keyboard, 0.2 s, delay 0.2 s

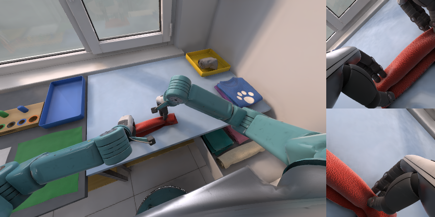R 0 471 298, 4 97 -23, -39 22 89, 6, tips 16 28 125, 21 49 125, 3 48 126. L -126 465 209, 3 100 7, 30 5 -95, 33, tips 15 -23 124, 21 -70 126, 4 -70 125. Base. Head -20 54. Camera 1205, 0 81 58, 100 0 0

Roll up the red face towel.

R> x6 L> a1 r8 k2 x1
